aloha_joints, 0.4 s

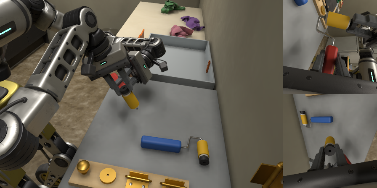R joints 80 19 -64 109 -120 103 152, 465 -17 1028, 47 13 -88, -85 -23 -48, 26. L joints 50 29 -39 79 -60 93 -6, 435 64 972, -40 -85 -33, -47 -12 88, 28. Torso joints 381. Base. Camera 587 -510 1395, -11 79 -60, 98 19 7
[0.869, 0.515, -0.685, 1.378, -1.048, 1.625, -0.104, 0.25, 1.389, 0.338, -1.112, 1.903, -2.101, 1.800, 2.660, 0.24, 0.381, 0.000, 0.000, 0.000]

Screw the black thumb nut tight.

[0.867, 0.517, -0.683, 1.379, -1.047, 1.621, -0.104, 0.00, 1.453, 0.364, -1.186, 1.906, -2.053, 1.740, 2.188, 0.36, 0.381, 0.000, 0.000, 0.000]
